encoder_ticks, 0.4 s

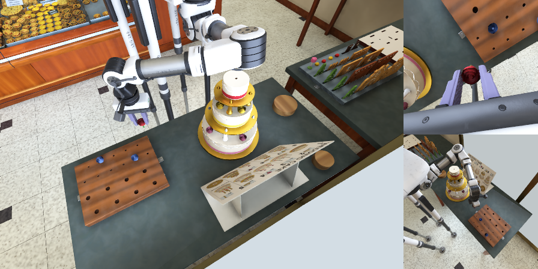R joints 13 106 90 120 76 82 -96, 354 -398 242, 1 0 -100, -59 -80 -1, 29. Torso joints 686. Base. Camera 844 -515 825, -42 35 -84, 67 74 -3
2196,3257,3071,3417,2912,2985,957,29,686,0,0,2048

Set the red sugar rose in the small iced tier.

1993,3275,2952,3490,2838,3048,1063,26,686,0,0,2048
